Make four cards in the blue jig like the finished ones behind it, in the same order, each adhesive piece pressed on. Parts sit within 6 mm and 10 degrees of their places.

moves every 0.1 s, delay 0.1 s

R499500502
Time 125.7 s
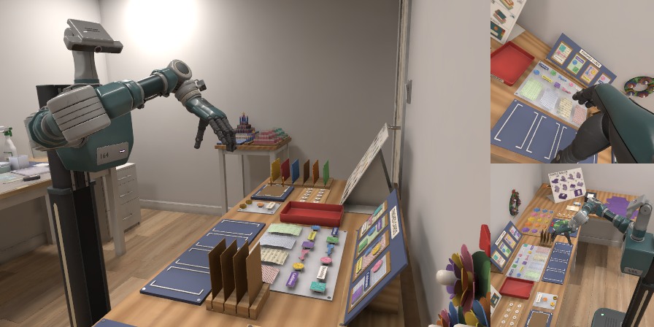C512 R475536494500600500591500458096t515488623i521606624m504606625r487607622l472604602e411506435

R500498501
R500493501e500494500
R499485501e500486499
R499479502e500480499
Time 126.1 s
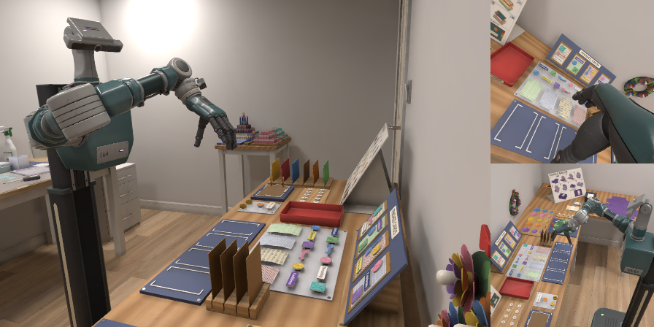C512 R475533494500600500591500458096t515488623i521606624m504606625r487607622l472604602e411502435

R499475502e499476500
R500473502e500477501
R500475501e500479500
R500479501e500480499
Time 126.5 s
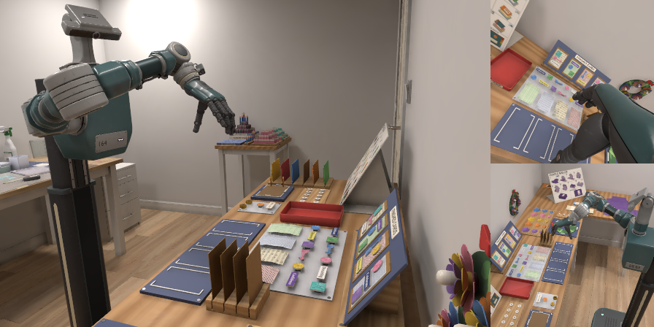C512 R475522494500600500590500457096t515488623i521606624m504606625r487607622l472604602e411492435

R499479501e499479499
R499478502e499479499
R499479502e500480500
R500479502e500480500
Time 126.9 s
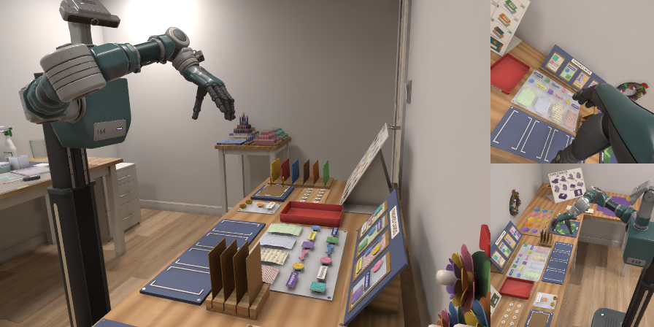C512 R475512494500600500591500457096t515488623i521606624m504606625r487607622l472604602e411483435

R500481502e500481499
R499479502e500480499
R499479502e499479499
R499482501e499481499
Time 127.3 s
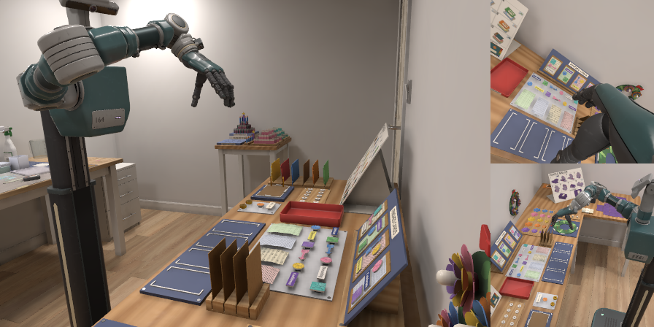C512 R475503494500600500591500458096t515488623i521606624m504606625r487607622l472604602e411474435

R500488501e499487498
hold
hold
hold
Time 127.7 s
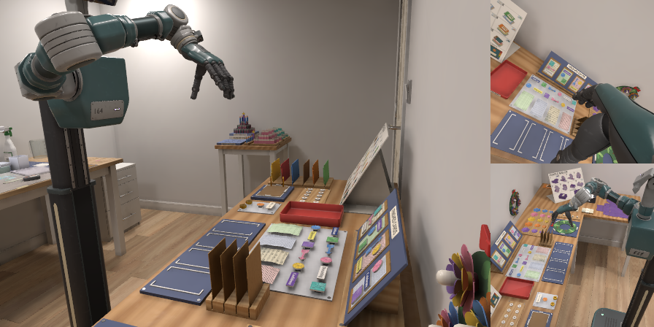C512 R475501494500600500591501458096t515488623i521606624m504606625r487607622l472604602e411470435

R499498502
hold
hold
B506500503
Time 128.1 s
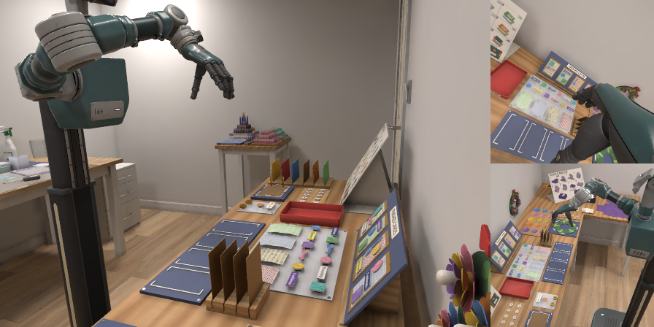C512 R475501494500600500591500458096t515488623i521606624m504606625r487607622l472604602e411470435

B515500508
B526500514
B535500519
B542500523
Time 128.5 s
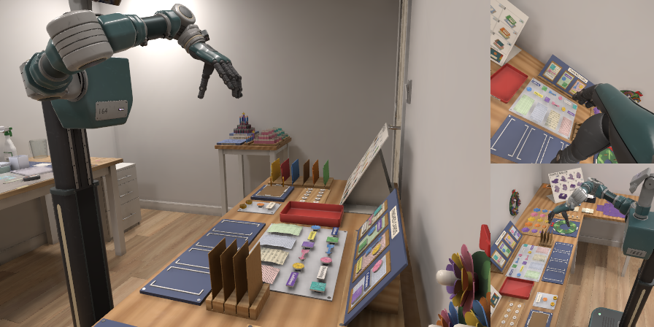C512 R485500495500600500592500461096t515488623i521606624m504606625r487607622l472604602e424470433

B545500524
B544500523
B540500521
B533500519
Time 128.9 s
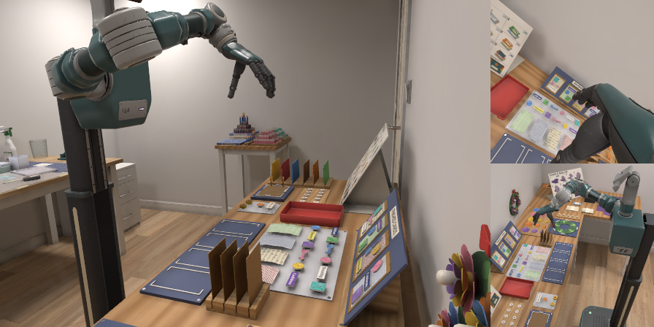C512 R508501495499600500595501468096t515488623i521606624m504606625r487607622l472604602e448470429

B525500514
B515500508
hold
hold
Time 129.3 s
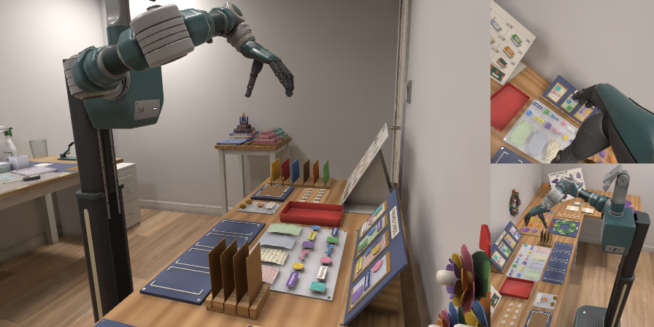C512 R514501496500600500595501470096t515488623i521606624m504606625r487607622l472604602e458470429

B500500500
Rm500497500
Ri498500500m500480498r500487501l500497502
Ri496500500m501453483r500460494l502476507
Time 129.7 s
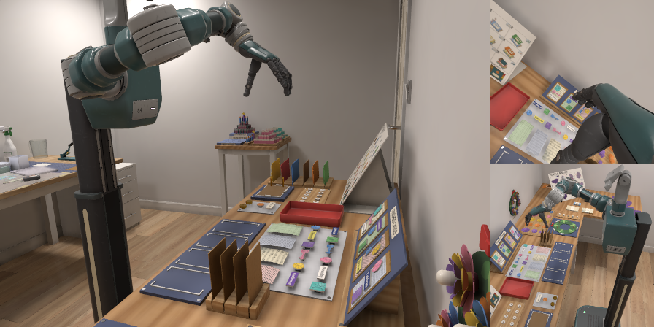C512 R514501496500600500595501470096t515488623i521606624m504599625r487603622l472604603e458470429

Ri495500500m502445459r502440468l506444494
Rm502463455r503451451l507441464
Ri498500500m501487469r502478455l504465454
Rr501496477l501493469
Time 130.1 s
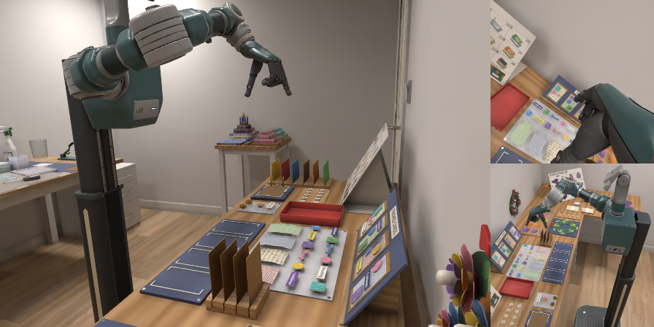C512 R514500496500600500595500470071t515488623i516605624m506544576r490540571l478538568e458470429

Rl500501487
Rr500500498
R499500502
R498502504502499501500r500501499
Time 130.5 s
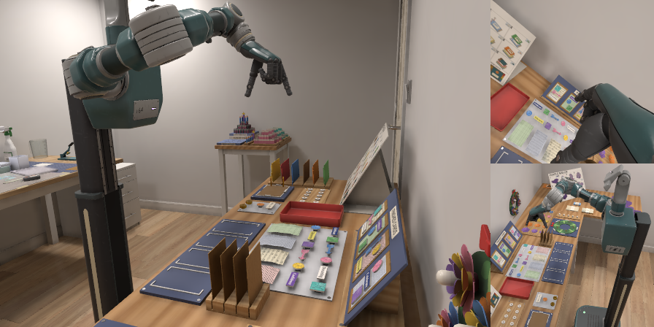C512 R514501496499600501595501470072t515488623i515606624m506544575r490540567l478539560e458470429

R496505507504498503500
R493508510507498505500
R491510513510497506500
R488511517513496507500
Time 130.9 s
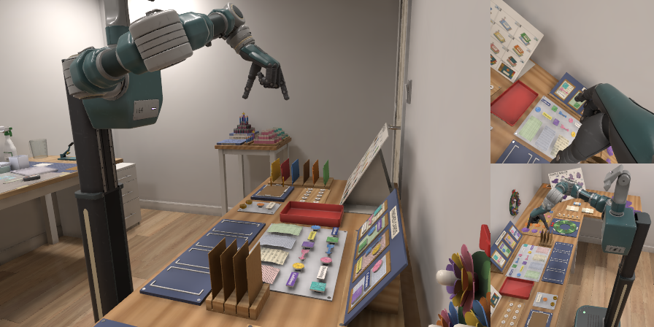C512 R511504500493599510596510474072t515488623i515606624m506544575r490540566l479539560e458474428

R485512520515496509500
R482511523518495511500
R479510526521495513500
R476506527524495514500
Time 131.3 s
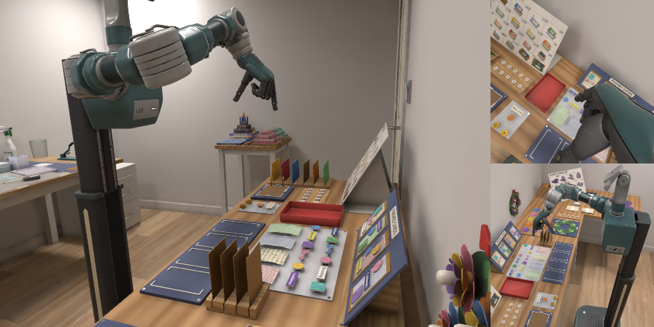C512 R502508510475591534594532486072t515488623i515606624m506544575r490540566l479539560e457483426

R474501528527496515500e490527491
R473496527530497516500
R472489526532498517500
R473481523534498519500
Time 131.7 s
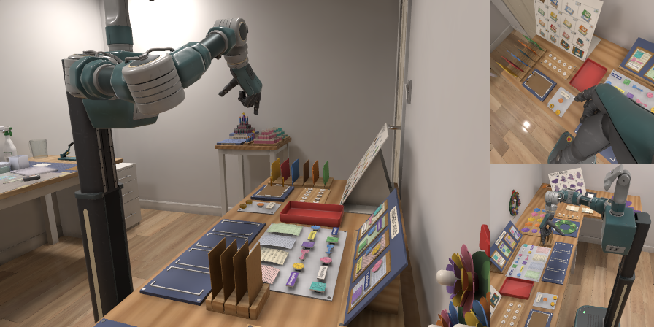C512 R488504523450554568580558513072t515488623i515606624m506544575r490540566l479539560e453496422

R475473517536500520500e482535494
R479466510537502521500e478535493
R484460501539503523500e475537495
R491457491540504524500e472537496
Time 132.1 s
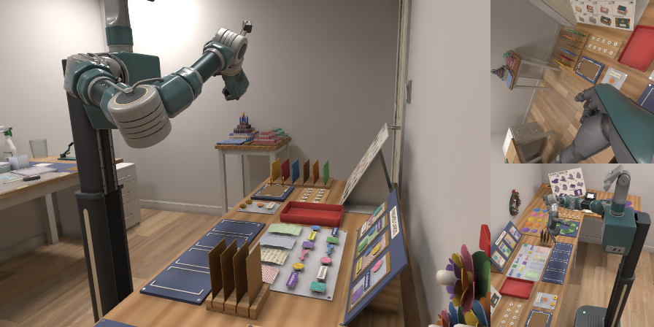C512 R480489526444501583562567541072t515488623i515606624m506544575r490540566l479539560e444511419

R498456481540506526500e469536497
R504457470540507528500e467535498
R511461458540508529500e463533499
R518469448539510530500e461530500
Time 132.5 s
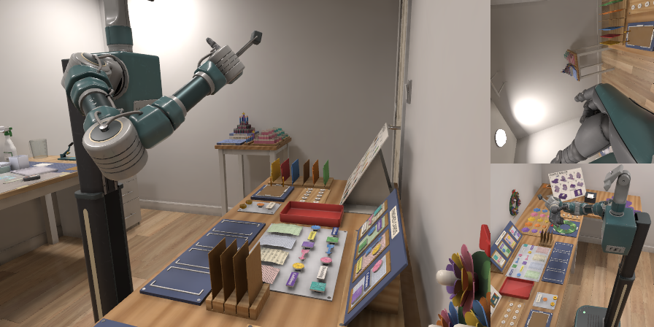C512 R483468513467436569541556572072t515488623i515606624m506544575r490540566l479539560e431525418

R523479439538510531500e459527501
R526490433538510532500e458524502
R527503429537510534500e457521503
R526516428536509534500e456517504
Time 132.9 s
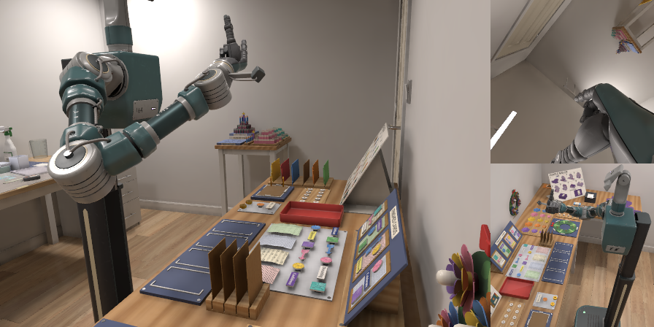C512 R498462483517405526531530590072t515488623i515606624m506544575r490540566l479539560e413535417

R524528429534509534500e456513504
R520539432533508535500e456509504
R514549438532507535500e457505504
R507556446530506534500e458501504
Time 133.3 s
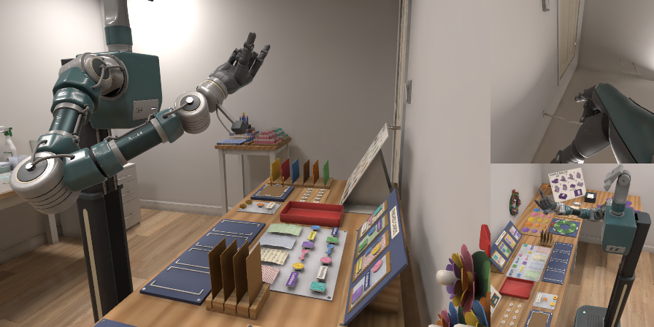C512 R510479452565427481533504594072t515488623i515606624m506544575r490540566l479539560e394538417

R501561455528504533500e460498504
R494563463527503532500e462496504
R489563472526502532500e465493503
R484561479524502531500e468491503
